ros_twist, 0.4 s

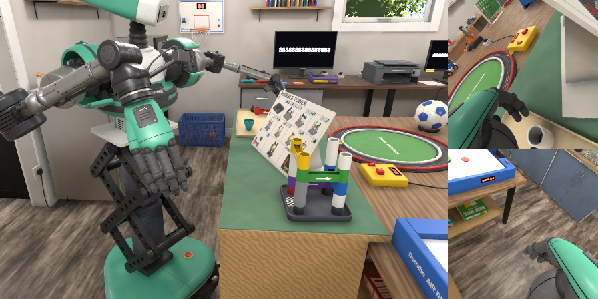R 560 -349 1074, -8 34 -94, 85 -47 -24, 96, tips 15 -12 123, 21 106 124, 4 106 125, -13 107 122, -28 104 102. L 283 714 849, 0 0 -100, -100 2 0, 47, tips 15 -16 124, 24 -78 126, 6 -77 125, -10 -40 66, -21 -39 60. Base. Camera 976 -720 1338, -57 73 -38, 79 61 0

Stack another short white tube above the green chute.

right_twist: {linear: {x: 0.000, y: 0.000, z: 0.000}, angular: {x: 0.00, y: 0.00, z: 0.00}}
right_gripper: {position: 0.096}
right_thumb: {thumb_x: 0.000, thumb_y: 0.000, thumb_z: 0.000}
right_index: {index_x: 0.000, index_y: 0.000, index_z: 0.000}
right_middle: {middle_x: 0.000, middle_y: 0.000, middle_z: 0.000}
right_ring: {ring_x: 0.000, ring_y: 0.000, ring_z: 0.000}
right_little: {little_x: 0.000, little_y: 0.000, little_z: 0.000}
left_twist: {linear: {x: -0.003, y: 0.001, z: -0.055}, angular: {x: 0.00, y: 0.02, z: 0.00}}
left_gripper: {position: 0.047}
left_thumb: {thumb_x: 0.000, thumb_y: 0.000, thumb_z: 0.000}
left_index: {index_x: 0.000, index_y: 0.000, index_z: 0.000}
left_middle: {middle_x: 0.000, middle_y: 0.000, middle_z: 0.000}
left_ring: {ring_x: 0.000, ring_y: 0.000, ring_z: 0.000}
left_little: {little_x: 0.000, little_y: 0.000, little_z: 0.000}
cmd_vel: {linear: {x: 0.000, y: 0.000}, angular: {z: 0.000}}
